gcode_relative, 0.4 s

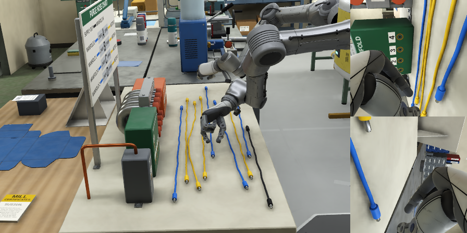R 635 -542 64, 2 -82 -57, 100 0 4, 9, tips 16 33 134, 17 69 135, 7 47 80, -11 43 71. L 636 215 65, 2 82 -58, -100 0 -4, 9, tips 16 -33 134, 17 -69 135, 7 -47 80, -11 -43 71. Base. Camera 703 1627 724, 4 -93 -37, -100 -2 -5

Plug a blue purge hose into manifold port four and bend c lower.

T1 G91 G1 X-0.6 Y2.6 Z-8.2 A0.0 B0.0 C0.0 S8.2
T2 G91 G1 X-0.1 Y-2.5 Z-9.0 A0.0 B0.0 C-0.2 S9.2
